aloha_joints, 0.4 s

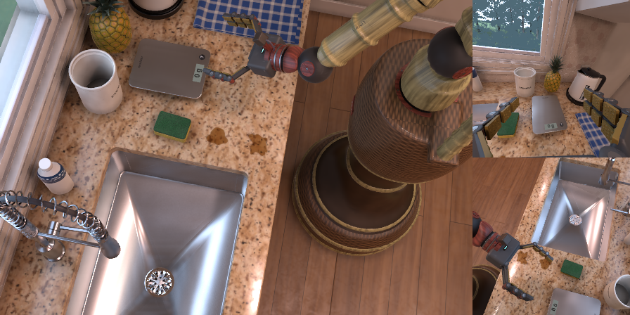R joints -26 -13 42 112 -115 43 -51, 625 98 1200, 88 -26 -40, -19 -96 21, 132. Torso joints 287. Camera 492 864 2450, 2 -36 -93, -98 -18 5
[-0.449, -0.222, 0.734, 1.957, -1.999, 0.743, -0.892, 1.00, 0.287]

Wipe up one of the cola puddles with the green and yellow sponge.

[-0.454, -0.200, 0.731, 1.941, -1.982, 0.726, -0.889, 0.89, 0.287]
